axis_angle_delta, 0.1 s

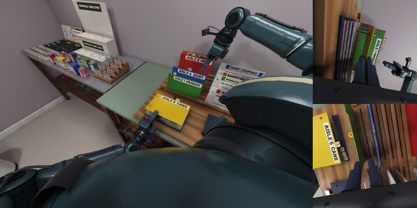R 356 -530 225, 18 16 -97, 42 -91 -7, 16. L 361 -233 65, 44 -90 0, 0 0 100, 2. Base. Head -35 49. Camera 93 -45 514, 54 -38 -75, -58 -81 0

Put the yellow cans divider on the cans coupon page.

right position: -1.9 -5.0 0.6; rotation: -0.35 -0.90 -0.24 2.1
left position: 0.0 0.1 0.0; rotation: -0.23 0.03 0.97 0.3; gripper: 0.0
